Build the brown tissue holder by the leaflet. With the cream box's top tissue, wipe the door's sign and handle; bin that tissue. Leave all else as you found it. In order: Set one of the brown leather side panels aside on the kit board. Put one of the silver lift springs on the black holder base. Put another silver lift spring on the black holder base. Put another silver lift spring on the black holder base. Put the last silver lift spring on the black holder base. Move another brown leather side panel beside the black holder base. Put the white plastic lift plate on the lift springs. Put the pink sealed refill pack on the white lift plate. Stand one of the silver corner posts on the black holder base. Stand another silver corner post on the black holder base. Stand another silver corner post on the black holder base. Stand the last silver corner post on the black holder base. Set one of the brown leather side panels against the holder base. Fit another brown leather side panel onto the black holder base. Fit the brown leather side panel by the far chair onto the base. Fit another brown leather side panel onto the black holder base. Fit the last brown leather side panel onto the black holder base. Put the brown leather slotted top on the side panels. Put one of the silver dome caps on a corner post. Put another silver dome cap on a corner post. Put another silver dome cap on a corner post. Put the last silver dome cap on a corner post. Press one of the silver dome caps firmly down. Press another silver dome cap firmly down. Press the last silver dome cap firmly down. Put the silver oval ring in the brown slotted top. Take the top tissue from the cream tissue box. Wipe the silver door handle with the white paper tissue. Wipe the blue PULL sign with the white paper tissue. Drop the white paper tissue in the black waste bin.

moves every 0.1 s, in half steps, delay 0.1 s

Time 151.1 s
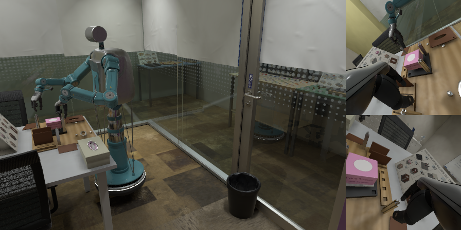C520 R233654712501600500474501403018t515524625i515570625m506544574e278613796 L311645650499600500593501463017t515476624i515430625m507456574e401612635

R487516477 L516494469500482500500
R496506494
L500500500
L500500500
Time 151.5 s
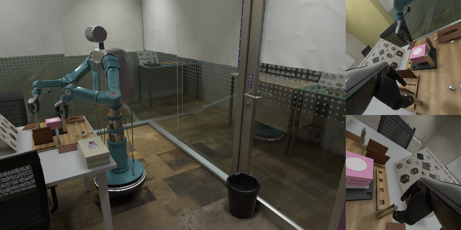C520 R231657708500600500475500403018t515524625i515570625m506544574e277611788 L314644644500600500596500473017t515476624i515430625m507456574e407609633

hold
hold
R500504500
R500520500
R500538500
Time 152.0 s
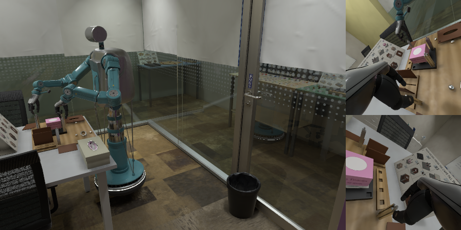C520 R231657708500600500475500403018t515524625i515570625m506544574e277611788 L314644644500600500596500473017t515476624i515430625m507456574e407609633

R500542500498502500500
R500534500
R500518500
hold
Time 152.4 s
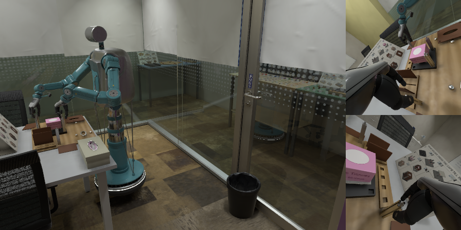C520 R231665708500600499474499403018t515524625i515570625m506544574e279613787 L314644644500600500596500473017t515476624i515430625m507456574e407609633

hold
R500500500t500504500i500498500
Rt500506500i500496500
Ri500496500
Rt500505500i500496500
Rt500505500i500496500
